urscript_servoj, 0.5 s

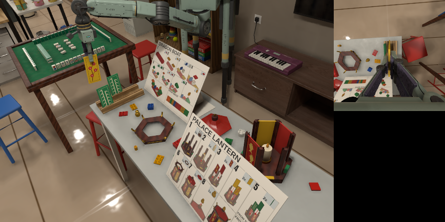R joints 14 123 105 45 61 97 -21, 748 -403 315, 11 -6 -99, -61 -80 -2, 3. Torso joints 600. Base. Camera 1634 413 891, -68 -34 -65, -36 93 -11
servoj([0.2442, 2.1436, 1.8261, 0.7854, 1.0566, 1.6935, -0.3612])
rq_move(248)
set_torso([0.600])
set_base([0.000, 0.000, 0.0000])

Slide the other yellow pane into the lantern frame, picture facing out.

servoj([-0.2676, 2.0239, 1.2699, 1.2584, 1.4874, 1.6074, -0.2716])
rq_move(255)
set_torso([0.599])
